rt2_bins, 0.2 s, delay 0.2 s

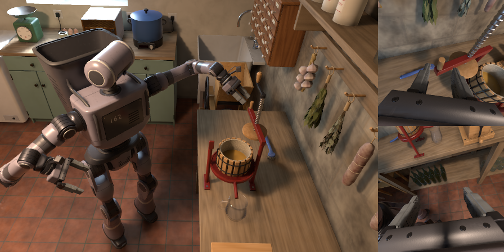R 320 -324 292, 46 59 -67, 73 -68 -10, 94. L 479 513 364, 81 22 -55, 26 -97 0, 46. Camera 1098 -531 1195, -52 54 -66, 70 71 3

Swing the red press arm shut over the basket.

0 128 128 128 128 128 128 0 143 133 121 128 128 128 131
